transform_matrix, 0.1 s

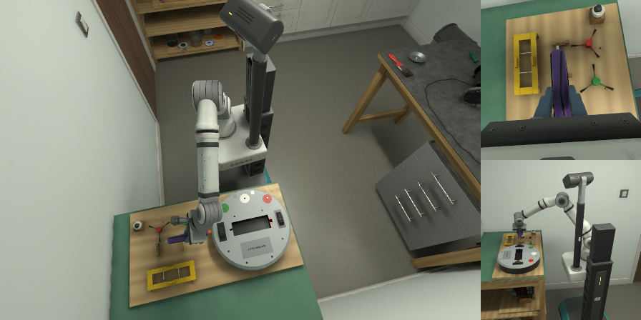R 335 550 1008, 49 0 -87, -9 -99 -6, 24. Base. Camera 189 784 1930, -14 -46 -88, -95 30 -1
matrix: 0.865 -0.093 0.492 0.335 -0.110 -0.994 0.005 0.550 0.489 -0.058 -0.870 1.008; gripper: 0.024
base: 0.000 0.000 0.000

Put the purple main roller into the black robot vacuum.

matrix: 0.866 -0.093 0.492 0.275 -0.103 -0.995 -0.007 0.555 0.490 -0.044 -0.871 1.013; gripper: 0.000
